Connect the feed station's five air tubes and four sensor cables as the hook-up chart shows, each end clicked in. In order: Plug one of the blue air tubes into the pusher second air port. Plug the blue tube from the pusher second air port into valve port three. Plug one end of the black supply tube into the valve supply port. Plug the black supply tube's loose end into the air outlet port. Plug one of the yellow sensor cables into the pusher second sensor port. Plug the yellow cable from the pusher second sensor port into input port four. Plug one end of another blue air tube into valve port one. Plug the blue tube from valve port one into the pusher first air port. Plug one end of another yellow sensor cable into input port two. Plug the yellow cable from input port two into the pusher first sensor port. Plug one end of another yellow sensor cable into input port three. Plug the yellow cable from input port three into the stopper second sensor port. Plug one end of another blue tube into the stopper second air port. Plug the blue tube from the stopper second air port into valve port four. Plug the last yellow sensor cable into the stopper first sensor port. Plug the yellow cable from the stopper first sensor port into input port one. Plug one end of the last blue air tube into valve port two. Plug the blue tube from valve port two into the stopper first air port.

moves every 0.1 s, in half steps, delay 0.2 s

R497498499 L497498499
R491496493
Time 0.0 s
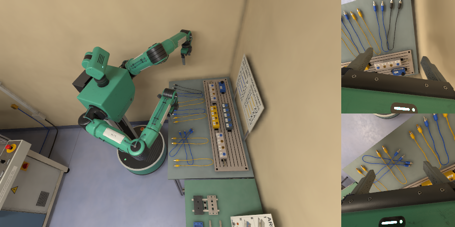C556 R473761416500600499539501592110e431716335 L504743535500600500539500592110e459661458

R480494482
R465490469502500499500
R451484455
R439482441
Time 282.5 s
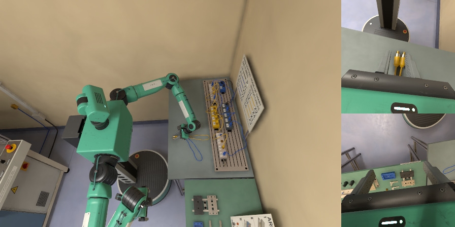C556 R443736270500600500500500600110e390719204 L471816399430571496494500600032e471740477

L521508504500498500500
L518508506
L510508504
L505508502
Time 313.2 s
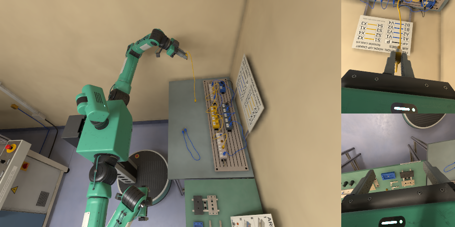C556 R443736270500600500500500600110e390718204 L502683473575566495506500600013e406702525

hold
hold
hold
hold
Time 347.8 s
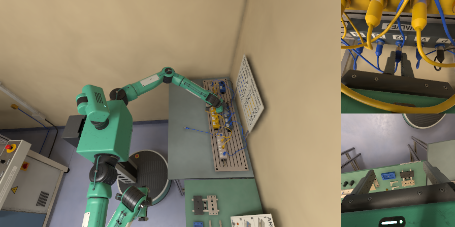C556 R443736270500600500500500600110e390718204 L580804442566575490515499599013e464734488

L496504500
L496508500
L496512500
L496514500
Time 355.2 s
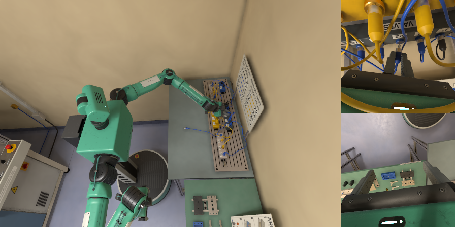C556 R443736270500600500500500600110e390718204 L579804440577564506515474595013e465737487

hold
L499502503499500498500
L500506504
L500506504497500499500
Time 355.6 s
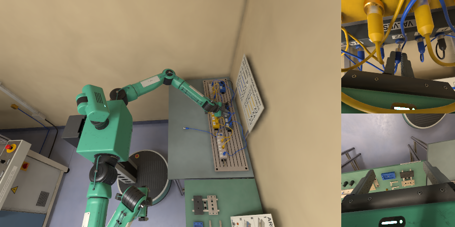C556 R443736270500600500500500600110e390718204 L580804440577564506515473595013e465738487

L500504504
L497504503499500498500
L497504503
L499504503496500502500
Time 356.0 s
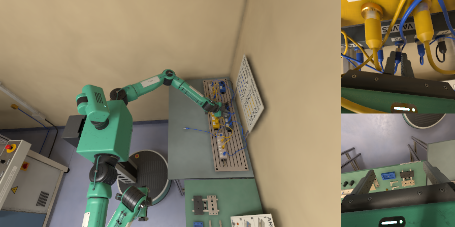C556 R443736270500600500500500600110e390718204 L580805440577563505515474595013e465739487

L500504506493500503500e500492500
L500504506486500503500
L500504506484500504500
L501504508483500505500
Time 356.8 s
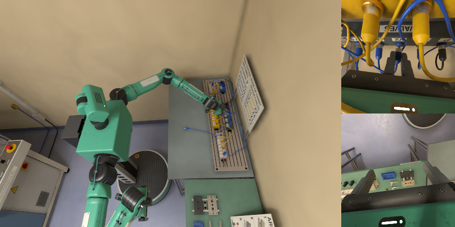C556 R443736270500600500500500600110e390718204 L580806441574566494516492598013e463738489

hold
L499502503
hold
hold
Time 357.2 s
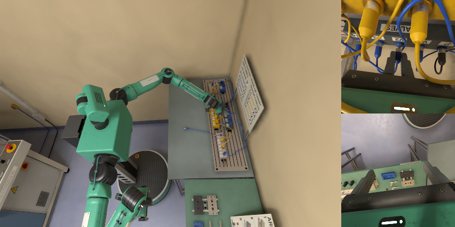C556 R443736270500600500500500600110e390718204 L580806442573568489516500599013e463737490

L499504503
L499508503
L499512503
L499516503
L497518503
L497522503
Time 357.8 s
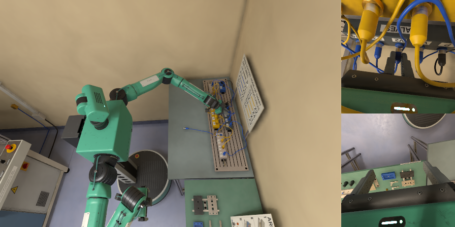C556 R443736270500600500500500600110e390718204 L580806442573567489516500599013e463738489

L499526503
L499528503
L497532503
L497530503
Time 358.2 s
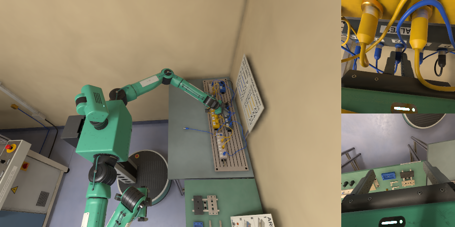C556 R443736270500600500500500600110e390718204 L580807442574567489516499599013e463739489

L497534503
L497538503
L502504504500500500500
L499504503500500504500
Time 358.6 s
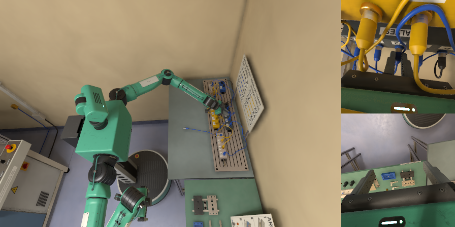C556 R443736270500600500500500600110e390718204 L580808442575565488516500599013e463740489

hold
hold
hold
hold
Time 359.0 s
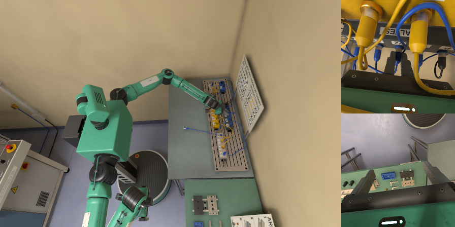C556 R444736270500600500500500600110e390718204 L580808442574567488516500599013e462739490

L498504501501500502500
L496500502502500504500
L496498502
L496500502
L496502502
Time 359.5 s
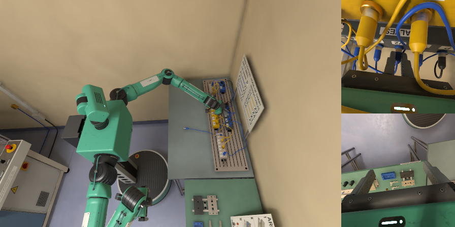C556 R443736270500600500500500600110e390718204 L580808442573568488516500599013e463739489

hold
hold
hold
L496502502500500500519
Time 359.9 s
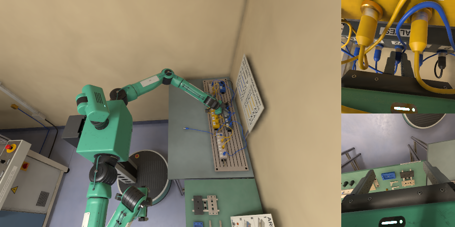C556 R443736270500600500500500600110e390718204 L580808442573567489516500599013e463739489

L494500502503498501500
L488488503
L477472503
L462456507499500503500
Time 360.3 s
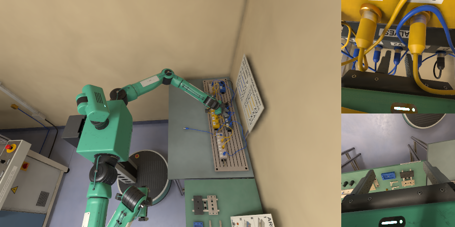C556 R443736270500600500500500600110e390718204 L580808442573568490515499599032e463739489

L449442508500500506500
L439428510503500512500e471446540
L432422509503500518500e475442534
L427428502503500527500e480442525
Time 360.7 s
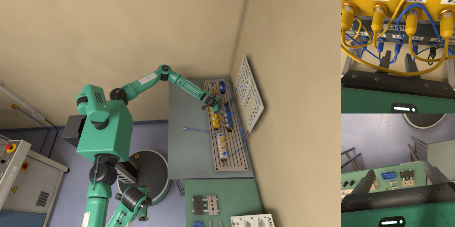C556 R443736270500600500500500600110e390718204 L572798443571570490515499599032e458735496

L423444493503500533500
L427468487505500537500
L432488483505500539500
L435500479506500541500
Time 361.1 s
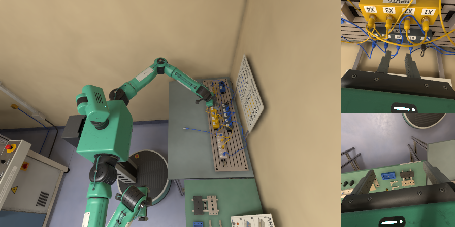C556 R443736270500600500500500600110e390719204 L556785443556583492515499599032e453723502

L436504477508500540500
L435506475508500540500e526486474
L434506477506500541500e524486475
L436504477505500539500e527490471
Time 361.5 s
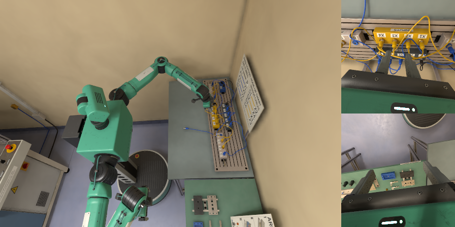C556 R443736270500600500500500600110e390719204 L543785439530595497515499599032e455719500

L437506478505500539500e525498472
L437508478506500541500e526496470
L437510478506500541500
L436516477505500539500
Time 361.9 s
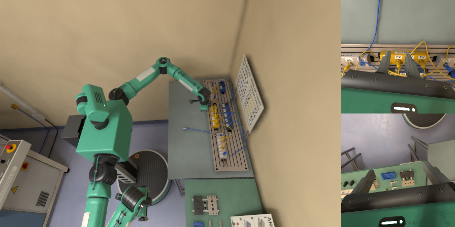C556 R443736270500600500500500600110e390718204 L530787434502600501516499599032e459717496

L434528477505498539500
L435536479505500539500
L437542478505500539500
L437546478507500538500
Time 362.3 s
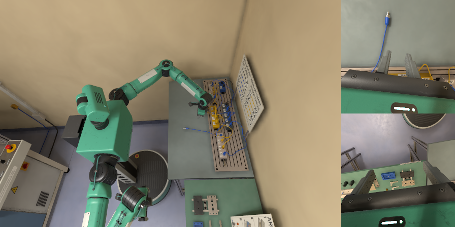C556 R443736270500600500500500600110e390718204 L516791429474596505516499599032e464719490

L437548478507500538500
L440550480505500537500e521542463
L442554481504498535500e521540461
L455558484504500526500e514546466
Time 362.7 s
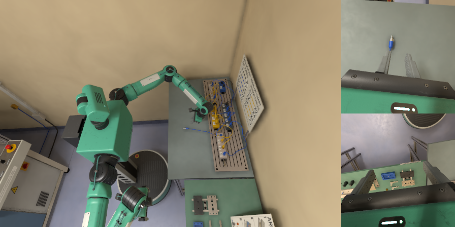C556 R443736270500600500500500600110e390718204 L503801424448585509516499599032e469726483

L468558491503500518500e508546473
L481546497502500510500e505532481
L490532498500500504500
L496518500
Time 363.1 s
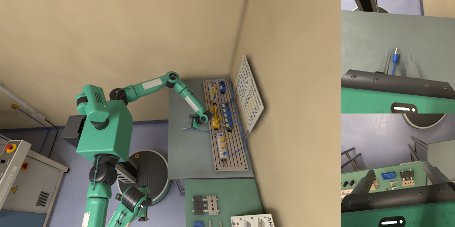C556 R443736270500600500500500600110e390718204 L495814421433573511516500599032e472735477

hold
hold
hold
hold
hold
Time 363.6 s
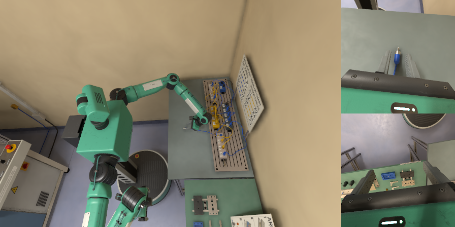C556 R443736270500600500500500600110e390718204 L495817421432573511516500599032e472738475

L497498503
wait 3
L495508504
L493518505
L494522502
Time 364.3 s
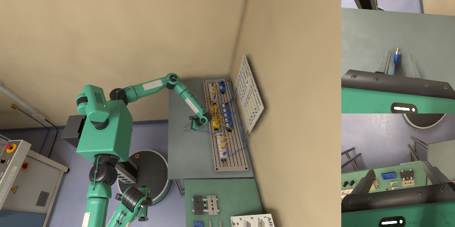C556 R443736270500600500500500600110e390718204 L494818421432573511516500599032e472738475

L496522502
L498520501
L498518501
L498510501
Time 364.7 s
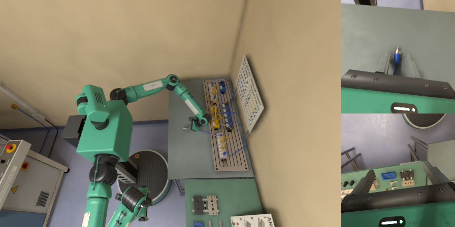C556 R443736270500600500500500600110e390718204 L494822421432573511516500599032e472741475

hold
hold
L496498502500500500468
hold
L499500503
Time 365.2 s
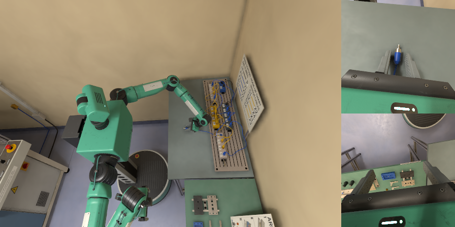C556 R443736270500600500500500600110e390718204 L494824421432573511516500599032e472742474

L499500503
L499492503499500498500
L501478502
L505458502499498492500e499470513
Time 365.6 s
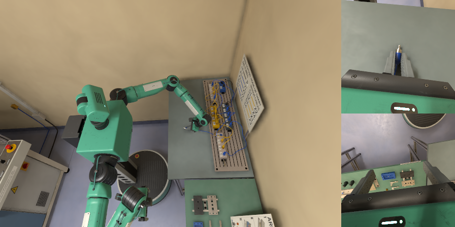C556 R443736270500600500500500600110e390718204 L494824421432573511516500599013e472742474

L512440502498498486500e498456520
L519432503497498477500e493450529
L526434500496498469500
L533440501494498466500
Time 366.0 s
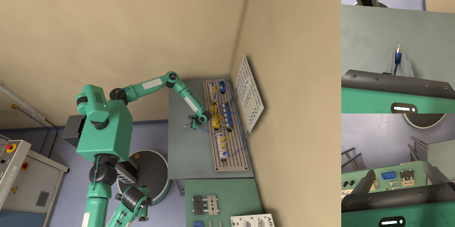C556 R443736270500600500500500600110e390718204 L496814421438578510515499599013e471736477

L536444503494498464500
L536452503494498464500
L539456501495498463500
L544464501495498463500
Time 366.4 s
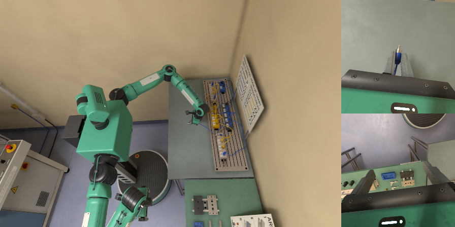C556 R443736270500600500500500600110e390718204 L503802421460591506513500599013e467726485

L546474501495500463500e489478515
L548480502495500463500e487478516
L553484502495498461500
L553486502495498461500
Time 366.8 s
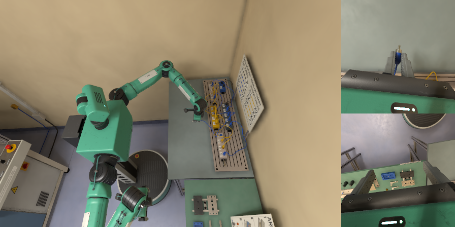C556 R443736270500600500500500600110e390718204 L513795421486599503512499599013e464721490

L553488502495498463500
L553486502497498462500
L553486502497498462500
L553486502495498461500
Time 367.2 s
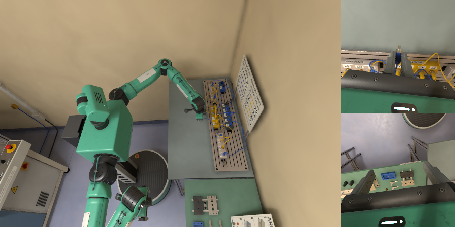C556 R443736270500600500500500600110e390718204 L525793422513599499510499599013e461719493

L553488502495498461500e494502507
L555488497497498462500
L556490490497498462500
L559498471497498462500
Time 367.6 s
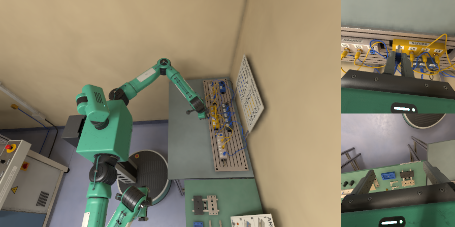C556 R443736270500600500500500600110e390718204 L537790422540592497508499600013e460719495

L562506446496500465500
L560514425498500468500e548532437
L556522416498500475500e550536427
L546530423499500481500e543542430
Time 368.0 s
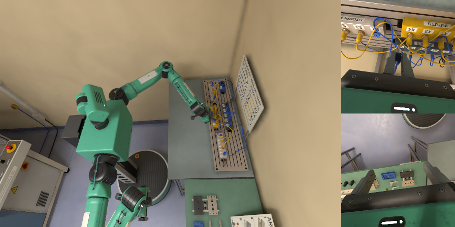C556 R443736270500600500500500600110e390718204 L552791411564577496507499600013e466725488

L532540441498498486500e532540441
L520538464498498490500
L509532481500500494500
L503522492
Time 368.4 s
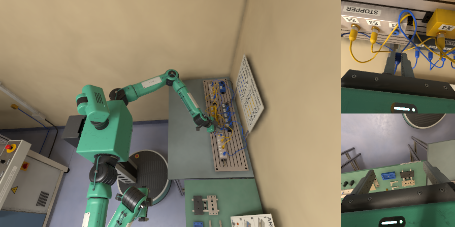C556 R444736270500600500500500600110e390718204 L559798399572570496506499600013e472731478

hold
hold
hold
L496500500499500498500
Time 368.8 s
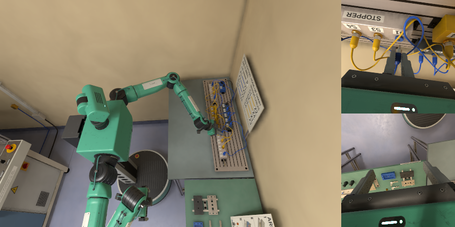C556 R443736270500600500500500600110e390718204 L560802397573568496506499600013e473735474

L494502500498500496500
L491506499500500494500
L491506499500500494500
L493508499
L496506502
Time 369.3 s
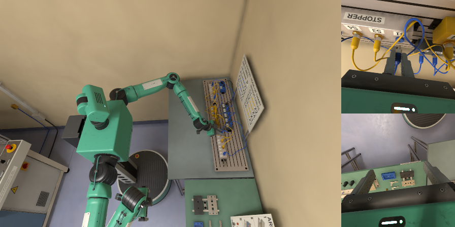C556 R443736270500600500500500600110e390718204 L560803397575567496506499600013e473736474

L496506502
L498506501
L501504502
L503502503
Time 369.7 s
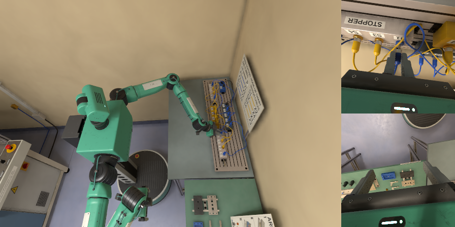C556 R443736270500600500500500600110e390718204 L559805396576565496506499600013e472738474

L501502502
L498504501
L498508501
L498512501
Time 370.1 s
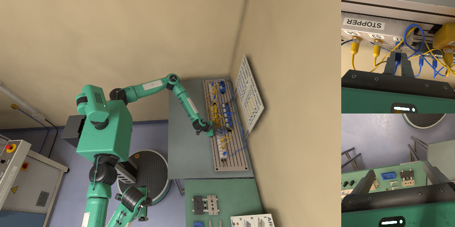C556 R443736270500600500500500600110e390718204 L559805397575565496506499600013e472739474

L498514501500500500500
L498516501
L498518501
L498522501
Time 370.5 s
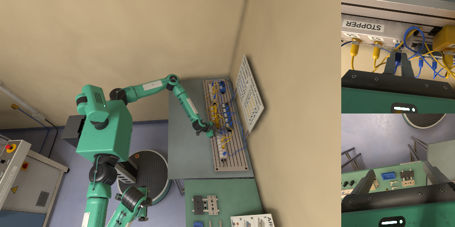C556 R443736270500600500500500600110e390718204 L559807397576565496506499600013e472740474

L498526501
L498528501e504506490
L498526501
L498530501
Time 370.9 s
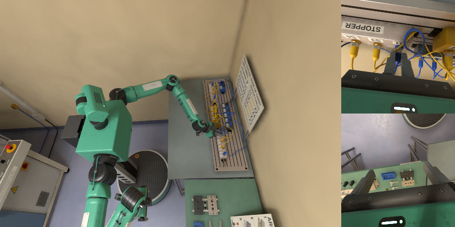C556 R443736270500600500500500600110e390718204 L559808397577564497506499600014e472741473

L498534501
L501502502500500500500
L498500501500500504500
L498500501
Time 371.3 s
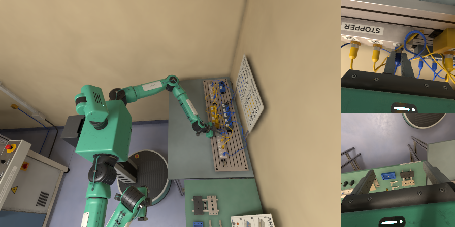C556 R443736270500600500500500600110e390718204 L559808397578563497505499600014e472741473

hold
hold
hold
L496498500500502504500
